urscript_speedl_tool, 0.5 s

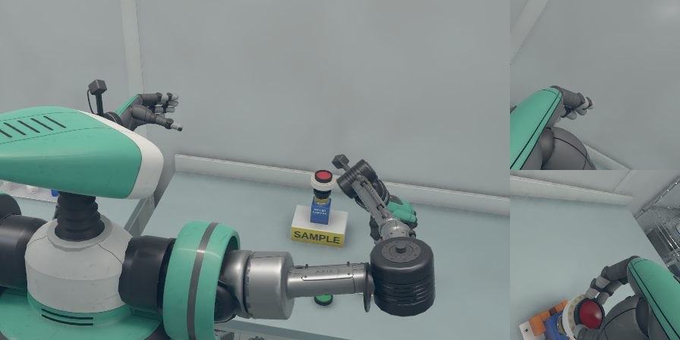R 302 981 1171, 2 100 0, 92 -2 38, 34, tips 19 22 124, 23 70 125, 6 71 126, -10 43 56, -22 42 51. L -161 752 1302, 96 20 17, 17 1 -98, 96, tips 15 12 123, 21 -106 124, 4 -106 125, -13 -107 122, -28 -104 102. Base. Camera 1126, 1 57 82, 100 -1 0

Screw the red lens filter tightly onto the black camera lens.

speedl(in_tool([0.003, 0.000, -0.002, 0.00, 0.00, 0.19]), a=5) # right
rq_move(160) # right
set_thumb([-0.010, -0.032, 0.006]) # right
set_index([0.000, 0.013, 0.002]) # right
set_middle([-0.001, 0.021, 0.007]) # right
set_ring([0.000, 0.000, 0.000]) # right
set_little([0.000, 0.000, 0.000]) # right
speedl(in_tool([0.000, 0.000, 0.000, 0.00, 0.00, 0.00]), a=5) # left
rq_move(0) # left
set_thumb([0.000, 0.000, 0.000]) # left
set_index([0.000, 0.000, 0.000]) # left
set_middle([0.000, 0.000, 0.000]) # left
set_ring([0.000, 0.000, 0.000]) # left
set_little([0.000, 0.000, 0.000]) # left
set_base([0.000, 0.000, 0.000])
